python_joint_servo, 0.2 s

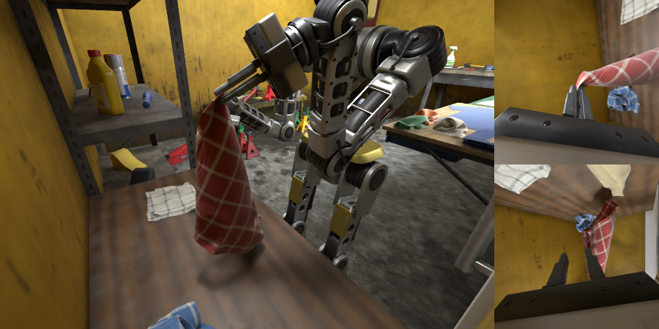R joints 1 -2 -2 123 46 -72 -52, 449 -56 1014, 60 72 -35, -80 58 -17, 32. L joints 41 -8 7 125 13 -109 62, 520 172 1197, 82 -30 -49, -37 36 -85, 2. Torso joints 484. Base. Camera 685 517 1269, -46 -76 -46, -85 52 -2
right.servo_j([0.017, -0.041, -0.035, 2.155, 0.802, -1.263, -0.905])
right.gripper.move(0.032)
left.servo_j([0.723, -0.138, 0.126, 2.183, 0.224, -1.896, 1.090])
left.gripper.move(0.002)
torso.move(0.484)
base.move(0.000, 0.000, 0.000)

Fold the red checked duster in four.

right.servo_j([0.029, -0.060, -0.022, 2.123, 0.864, -1.264, -0.897])
left.servo_j([0.772, -0.137, 0.113, 2.164, 0.235, -1.893, 1.266])
left.gripper.move(0.000)
